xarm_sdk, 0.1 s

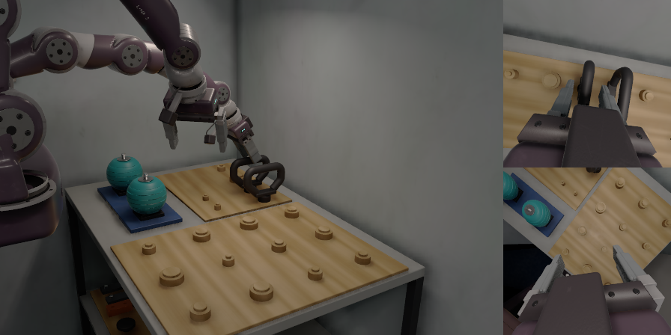R 431 -54 281, 27 32 -91, 76 -65 0, 94. L 727 239 123, 50 0 -87, 0 -100 1, 49. Base. Camera 23 -967 579, 48 81 -33, 86 -50 1
right.set_servo_cartesian([430.5, -54.5, 280.9, -179.9, -24.5, 49.8])
right.set_gripper_position(850)
left.set_servo_cartesian([727.4, 239.0, 122.5, 179.7, -30.0, 0.4])
left.set_gripper_position(446)
base.move(0.0, 0.0, 0.0)

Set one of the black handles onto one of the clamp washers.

right.set_servo_cartesian([430.2, -54.5, 281.0, -179.9, -24.5, 49.8])
left.set_servo_cartesian([727.7, 239.5, 107.2, 179.7, -30.2, 0.4])
base.move(0.0, 0.1, 0.0)
